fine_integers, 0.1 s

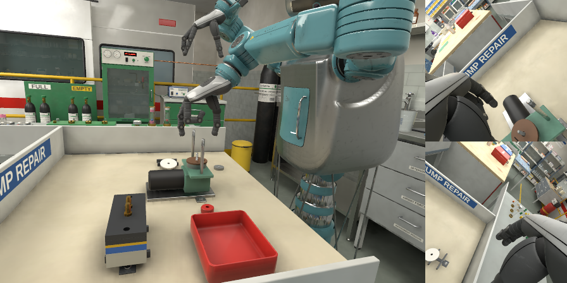R 465 -33 369, 0 0 -100, 100 0 0, 96, tips 15 -12 123, 21 106 124, 4 106 125. L 487 224 159, -1 0 -100, -99 -16 1, 45, tips 15 -5 124, 16 -88 126, 6 -44 74. Base. Camera 535 834 284, -13 -96 -24, -99 12 6
46480,-3269,36911,-22211,-22205,-2,9600,1503,-1200,12308,2121,10562,12425,404,10632,12533,48682,22427,15906,23872,-20337,-33,4546,1549,-533,12407,1561,-8808,12565,616,-4351,7413,0,0,0

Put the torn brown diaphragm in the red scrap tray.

46432,-3282,36862,-22213,-22203,6,9600,1500,-1198,12308,2123,10561,12426,403,10631,12534,48669,22568,12553,23894,-20345,-25,4562,1554,-525,12402,1566,-8830,12565,618,-4357,7353,-9,-5,-3
